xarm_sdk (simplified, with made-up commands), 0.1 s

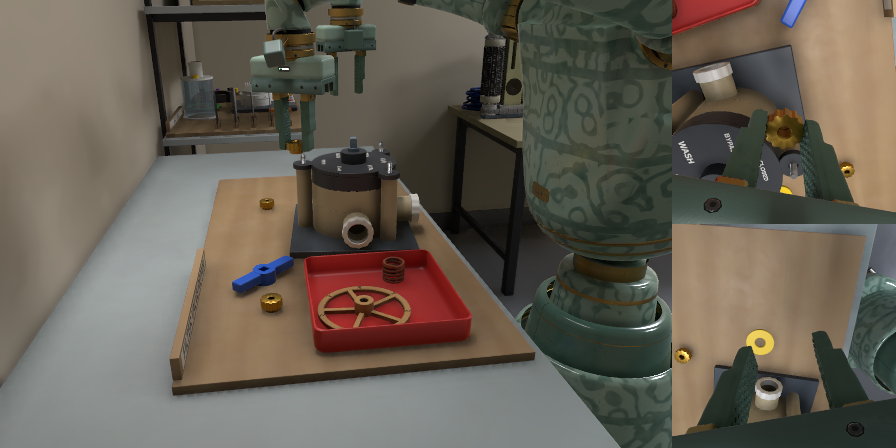R 464 -258 217, 0 0 -100, -96 -29 0, 44. L 586 70 188, -1 -1 -100, 86 -51 0, 27. Base. Camera 622 858 372, -11 -92 -37, -99 12 -2
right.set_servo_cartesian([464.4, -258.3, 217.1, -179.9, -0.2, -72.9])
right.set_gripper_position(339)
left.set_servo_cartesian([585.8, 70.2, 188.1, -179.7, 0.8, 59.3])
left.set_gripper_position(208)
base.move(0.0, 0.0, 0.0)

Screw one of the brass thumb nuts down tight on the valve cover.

right.set_servo_cartesian([461.1, -261.3, 219.6, -180.0, -0.2, -75.7])
left.set_servo_cartesian([578.0, 22.7, 191.7, -179.7, 0.7, 72.5])
left.set_gripper_position(0)
